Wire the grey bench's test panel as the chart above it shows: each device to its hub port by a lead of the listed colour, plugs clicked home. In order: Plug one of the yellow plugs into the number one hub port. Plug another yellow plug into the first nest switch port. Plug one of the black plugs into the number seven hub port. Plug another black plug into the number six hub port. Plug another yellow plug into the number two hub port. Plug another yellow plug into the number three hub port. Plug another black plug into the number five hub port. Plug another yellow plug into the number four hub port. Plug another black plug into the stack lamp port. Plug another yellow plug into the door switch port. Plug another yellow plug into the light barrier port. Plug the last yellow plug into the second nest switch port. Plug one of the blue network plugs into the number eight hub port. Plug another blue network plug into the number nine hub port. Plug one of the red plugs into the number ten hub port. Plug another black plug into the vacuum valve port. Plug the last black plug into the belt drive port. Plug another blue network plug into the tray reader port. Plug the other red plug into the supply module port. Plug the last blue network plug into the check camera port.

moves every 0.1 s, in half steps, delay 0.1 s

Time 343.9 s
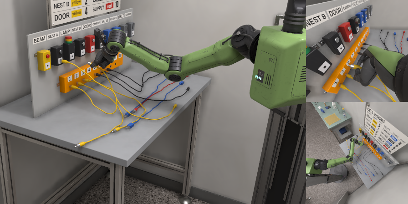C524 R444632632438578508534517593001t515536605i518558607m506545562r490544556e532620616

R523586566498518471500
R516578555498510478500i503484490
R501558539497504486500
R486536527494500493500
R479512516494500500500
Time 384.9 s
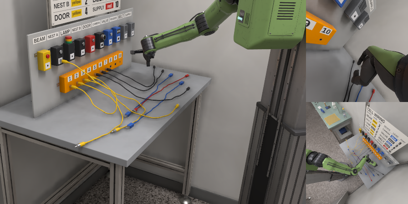C524 R504645713512591540494460592011t517528606i518566608m507543574r490540566e566579659

R501528498e500528500
R500540500e500540500
R500544500e500544500
R498536499e500538500
R498520499e500520500
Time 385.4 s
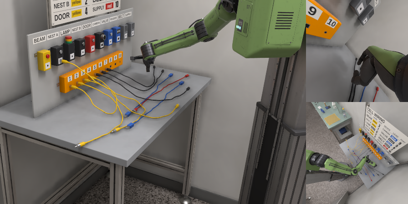C524 R503655713512591540494460592011t517528606i518566608m507543574r490540566e566588659

hold
hold
R504500506500496496500
R508502514502490490500
R513502524502482484500
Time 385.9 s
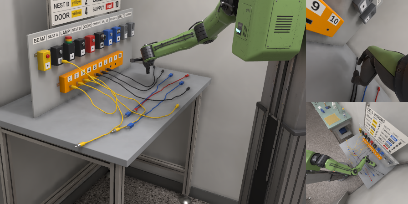C524 R504655715515590541488460591011t517528606i518566608m507543574r490540566e566589659

R516504532503476480500
R521504540503470474500
R526504546504466467500
R530506552504462461500
R531506554504460459500
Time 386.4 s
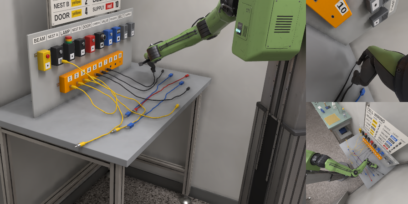C524 R510656725525584548456465583011t517528606i518566608m507543574r490540566e570584663

R534506553504458459500
R535508549502458460500
R536510545501460464500
R536510541500462466500
R532510533500468472500
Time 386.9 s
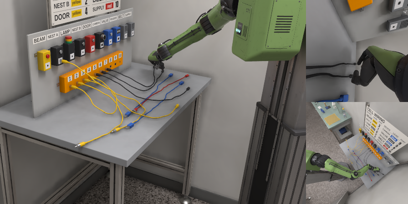C524 R520658738532573560421486559011t517528606i518566608m507543574r490540566e573579666

R527508525499474478500
R522508517499482485500
R515504512500488489500
R507504505500494496500
hold
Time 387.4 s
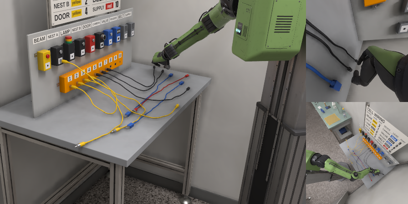C524 R525660743532569565412497546011t517528606i518566608m507543574r490540566e575578666

R500500500
hold
Rt500501500i500499500
R498500499498494499500t500503499i500496498r500500499
R497500501496490499500t500502500i500498500r499500500
R499498504494486498500t500504499i500496499m500500499r500500499
R502498505494484498500t500499500i500500501m500501500r500500501
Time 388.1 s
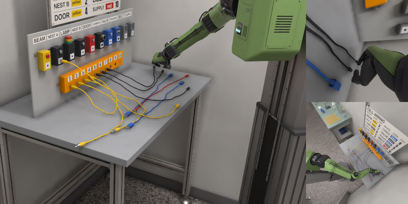C524 R524660743528571565409499541007t518531606i518563608m507543574r490540566e575576667

R504498506493482495500t500499500i500501500
R504500506493482495500
R504498506495484496500
R505498508495484496500r500500499
R505500508495484496500
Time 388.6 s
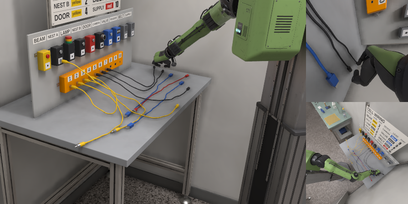C524 R525659745521573565404504527009t517530606i518564608m507544574r490540567e576574668

R505502508497486497500
R504506506496488499500
R500512504497490503500
R499518502499494504500
R500524500500498504500
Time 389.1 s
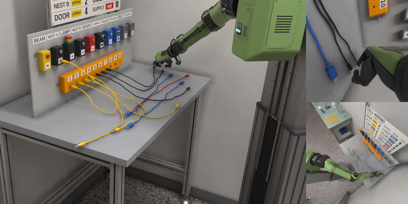C524 R525661747515575565402505517009t517530606i518564608m507544574r490540566e575578666

R500524500
R501524498500500504500
R500522500503500503500
R500520500
R501516498504502501500
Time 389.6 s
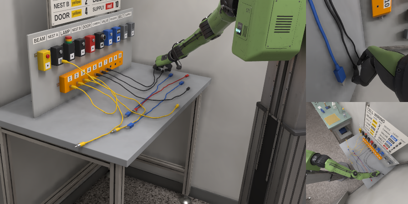C524 R525667747512574566401502517009t517530606i518564608m507544574r490540566e570587661

R500510500502504501500
R501506498
R501506498t500501501
hold
Rt500504501i500496501
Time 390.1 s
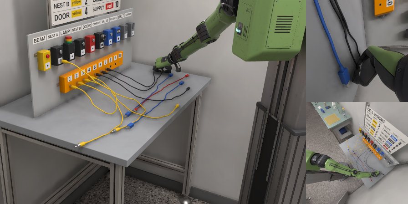C524 R525669747513574566402501518008t517531606i518564607m507544574r490540566e568589659

Rt501504500
Rt501504500i501495501
Ri501495500
Rt500502500i500495500
Rt500500498i500497498
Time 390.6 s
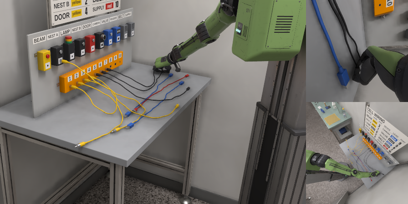C524 R525668747513574566402501518003t517534607i518560608m507544574r490540566e568589659

Rt501508495i502491495m500500498r500500498
Rt502515491i503485490m500500497r500500497
Rt502517491i503484491m500500497r500500497
Rt503517490i503482490m500500497r500500497
Rm500500497r500500497
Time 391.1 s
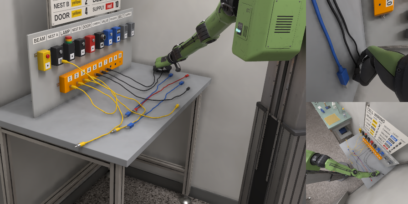C524 R525669747513574566402500518002t518535606i519559607m507544570r490540562e568589659

Rm500500497
Rm500500497r500500497
hold
R502502501m500500497r500501497
R502498501499498497500
R504492501t502518489m500500497
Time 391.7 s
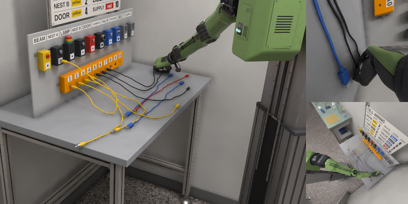C524 R525668746513574566402501518002t518534606i518559608m507544565r490541558e569588660

R504486501499498497500t501516490i503484490m500501498r500501499
R503480499t501512493i503488493m500501498r500501498
R501476498499500497500t500508496i501492496m500501498e520466520
R492470497503498491500r500501499
R482464496510496485500
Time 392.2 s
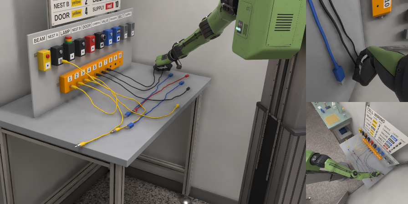C524 R526664747514574566402504517002t517535606i521559608m507545562r490542555e574581664

R464452489520492480500t502509496i501491495m500500501
R449448477529488474500t502508496i502492496
R439444463536486471500t502509495i502491495
R436442453539484470500t501508496i501492496
R433444439536484471500i501492495
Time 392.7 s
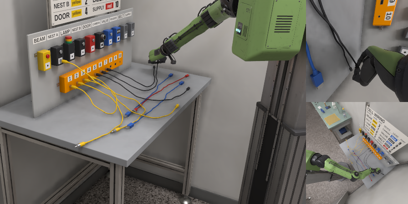C524 R512649741521549584403524510003t518534606i519559608m507545563r490543555e571569669

R433446428534486472500
R431450415531486473500
R433452405525488473500t501509495i501491495
R436456397517488477500t501508496i501492496
R440460392512488479500
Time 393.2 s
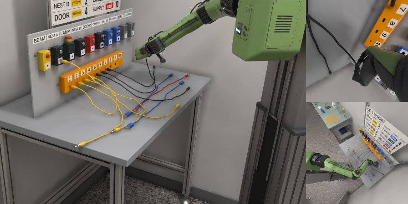C524 R496637722519524595410543507003t518534606i519559608m507545563r490543555e567571668

R444464392506486479500t502510495i502491495
R445468388501484479500t501509495
R447470384499482480500t501508496i501492495
R449470385496482482500
R449474385494480483500t501509496
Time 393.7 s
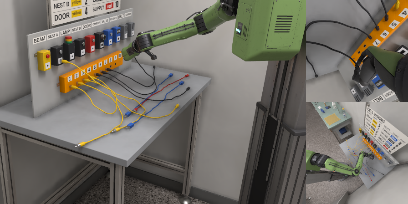C524 R481628693509519598419558496003t518534606i519558608m507545563r490543555e562585661

R449476385491480484500t501508496
R447478383489478483500t501509495
R447480384487476483500t502511494i502490494
R446480386487474483500t502513493i502488493
R446480386487472483500t502515492i502486492
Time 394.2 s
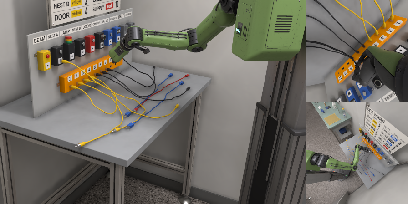C524 R466623663494529596431568475003t518534606i519559608m507545563r490543555e550601643

R445480388488470481500t502517490i503485490
R441482389488468481500t502518489i503483489
R438482392489466479500
R434482395491466479500
R430484406490468481500
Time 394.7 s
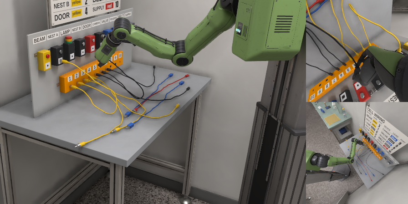C524 R450618635474541587454574451003t518534606i519559608m507545563r490543555e532606619

R428488422491470484500
R436494453494478487500
R446496478496488492500
R460498498
R473500505
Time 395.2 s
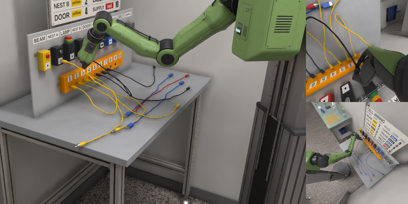C524 R433616622464550579473576440003t518534606i519559608m507545563r490543555e519599607

R487500506t502516491i503484490
Rt502512494i502488493m500500499
R500500500t501508496i501492495
hold
hold
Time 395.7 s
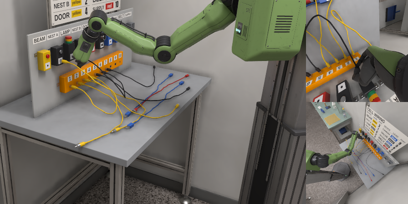C524 R431616623464549579473576440003t519534607i518558608m507545562r490543555e518598607

R498500499499500497500
R496500499498502493500
R496500499497502490500
R494500498498502489500
R494500500497502490500
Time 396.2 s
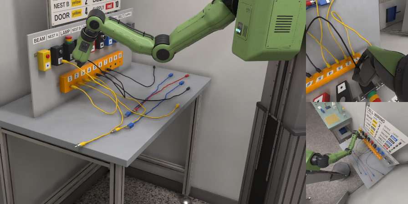C524 R430617622468553579477576440003t519534606i518558608m507545562r490543555e515595605

R494498500498502495500
R493498502
R492498504
R492500504
R492500504
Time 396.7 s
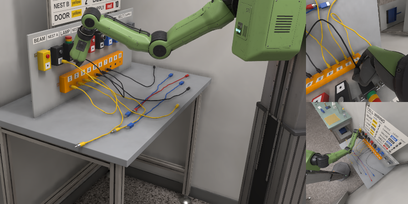C524 R429617623470554578478576439003t519534606i518558608m507545562r490543555e513592605

R492500504
R493498502
hold
R496500500t500510495i502491495m500500501
Rt500512494i502489494
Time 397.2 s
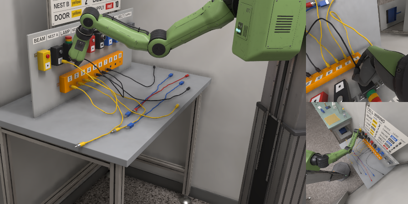C524 R428617624470554578478576439003t519534606i518559608m507545562r490543555e512591604

R497500501500500500500t500514492i503487492
Rt500515491i503486491
Rt501517490i504484490
R495498502t501518489i504483489
R493498506
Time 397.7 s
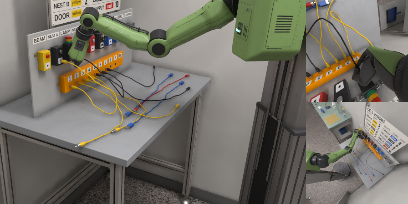C524 R428617624470555578478576439003t519534606i518558608m507545563r490543555e512591604

R491496507
R490496509
R488496510
R488498510
R485496512
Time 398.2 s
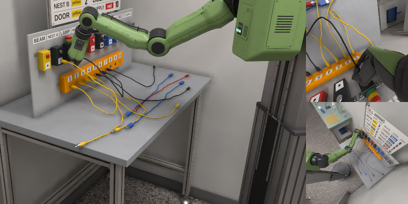C524 R427617624470555578479576439002t520535606i518559607m507545563r490543555e511589604

R485496512
R485496512
Rt498516491
R488496508
R490498503499500502500
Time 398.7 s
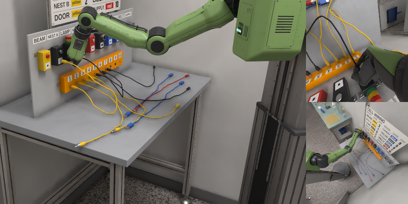C524 R426617625470555578479576439002t521535605i518559608m507545563r490543555e510589605

R493498502
hold
hold
R496498499497502501500
R497496497497504501500i504482487
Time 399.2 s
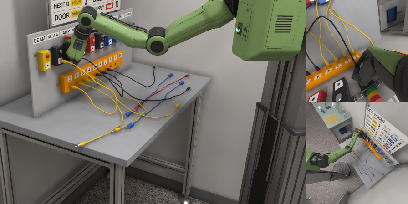C524 R426617625470555578479576439002t521535605i518559608m507545563r490543555e510589604

R496496499497504501500
R493496502
R490496505
R487496506
R486496508
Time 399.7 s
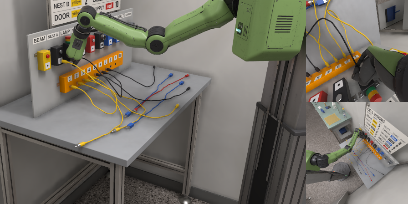C524 R425616625472556578477575438002t520536605i519559608m507545563r490543555e510587604

R486496510t497515492
R486496508
hold
R489496502
R492496499499500502500
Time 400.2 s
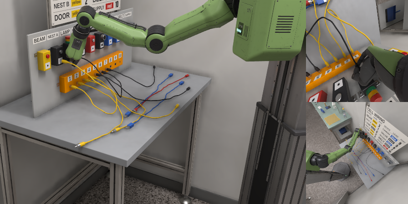C524 R425617625472556578478575438002t520536605i519559608m507545563r490543555e509587604

hold
R492496499
hold
hold
Rt498508496i501490494
Rt500499500i500499500
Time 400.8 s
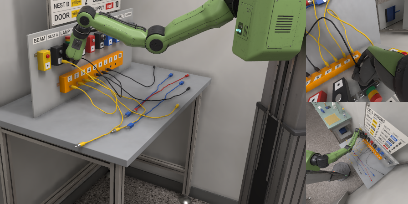C524 R425617625472556578477575438002t520535605i518559608m507545563r490543555e509587604

Rt500498500i500501500
Rt500497500i500503500
R497500501
hold
R507496494t499500501i500501500m500499504r500498504
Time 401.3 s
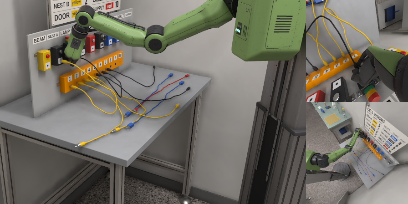C524 R424616625472556578477575438006t520532605i518562608m507545563r490543555e509587604

R510490485t498500501m500498507r500497506
R519484473497500501500t498499501m500498507r500498508
R528478464497502501500m500500506
R545482464495508502500m500500505r500500504
R567492469495516502500r500500503
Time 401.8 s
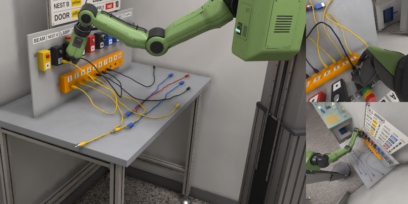C524 R430612618473557577475573437007t518531606i518562608m507544572r490540564e512591603

R588508481493524506500t499497500i499503500
R605524492494534511500
R612540503491542512500
R612550514491548512500
R607554522493550512500
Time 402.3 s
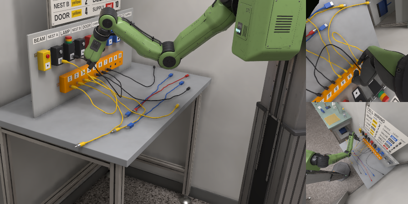C524 R453618615488560579453567442011t517528606i517565608m507543574r490540566e529607609

R602558529493550512500
R599558532494550511500
R595560537497550509500
R589558541499552508500
R587558543500552506500
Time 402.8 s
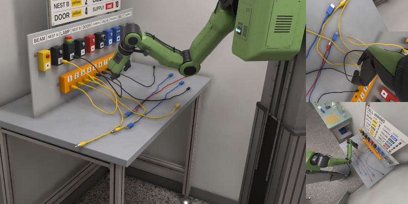C524 R480633623516564575426558467011t517528606i517565608m507543574r490540566e551615623

R582556543502550507500
R574552542502546507500
R565544539504542506500
R552536532505534504500
R540528525503526503500
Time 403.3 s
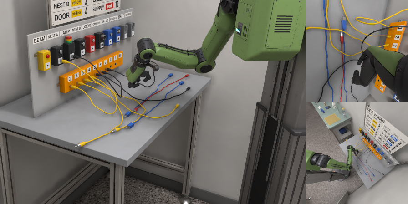C524 R501646633542564565416554501011t517528606i517565608m507543574r490540566e565613633

R526520516503518503500
R515512510501512503500
hold
R502500501
hold
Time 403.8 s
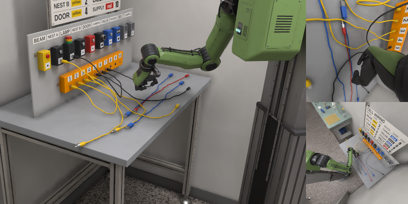C524 R506650636548564560415552512011t517528606i517565608m507543574r490540566e568613635

hold
R500494500
R500484500e498484499
R500466500e500466500
R500452500e498454499
R500444500e497452501
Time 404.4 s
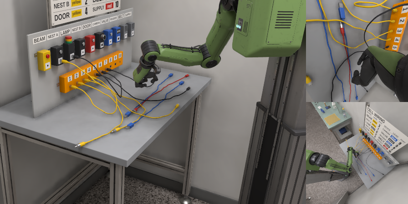C524 R506642636548564560415552512011t517528606i517565608m507543574r490540566e568607636

R500442500e497452501
R500448500e497452501
R500454500e500454500
R502462501e503456499
R502476501e503468499
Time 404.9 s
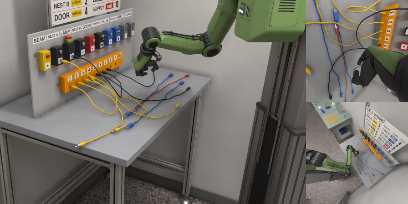C524 R506631636548564561415552512011t517528606i517565608m507543574r490540566e568594636

hold
R500500500
hold
hold
hold
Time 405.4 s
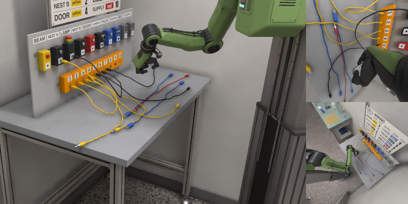C524 R506630636548564560415552512011t517528606i517565608m507543574r490540566e568593635

B500500503
B500500513
B500500529
B500500545
R497500497 B500500557
B500500566
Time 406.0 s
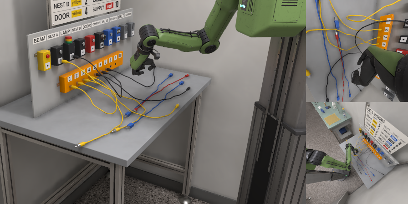C524 R499630626542564564415552504011t517528606i517565608m507543574r490540566e559593630

R499498497 B500500573
B500500577
B500500577
B500500573
B500500567
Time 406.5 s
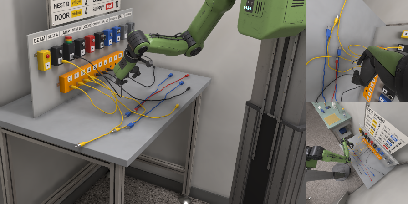C524 R483629595524564573417552481011t517528606i517565608m507543574r490540566e540593615

B500500557
B500500544
B500500530
R501500503 B500500515
B497500508
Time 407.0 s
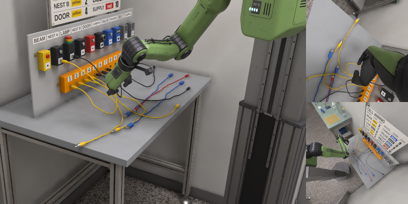C524 R477629573511564576421552468011t517528606i517565608m507543574r490540566e532593604

B491500514
R502500501 B482500527
B474499541
B467498553
B462498563
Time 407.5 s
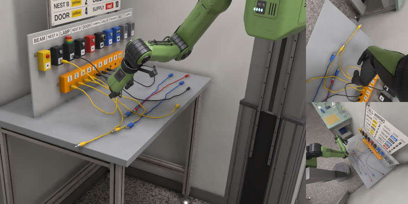C524 R482630568504564577424552461011t517528606i517565608m507543574r490540566e533593603

R501498498 B457497569
B452497576
B450496580
B450496580
B451496579
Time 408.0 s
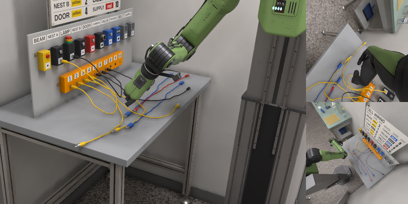C524 R497629552484564575437552442011t517528606i517565608m507543574r490540566e537593600

B453497574
B456497569
B461498562
B467498553
B474499542
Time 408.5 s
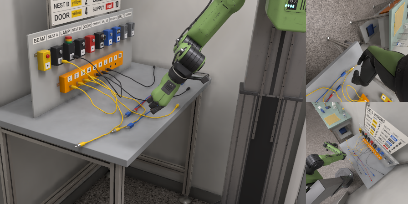C524 R515629542465564568455552428011t517528606i517565608m507543574r490540566e541593598

R499502497 B481499530
R498502499 B490499516
hold
hold
hold
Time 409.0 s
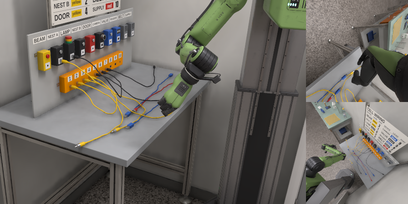C524 R519630541461564566459552425011t517528606i517565608m507543574r490540566e542593599

hold
hold
hold
hold
hold
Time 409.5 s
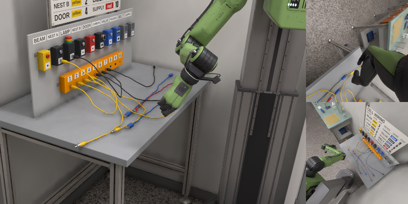C524 R519629541461564566459552425011t517528606i517565608m507543574r490540566e542593598

R502506511500506500500 B500500500
R504510525499512502500
R506518541499518504500
R508524554499524504500
R510532570498532506500
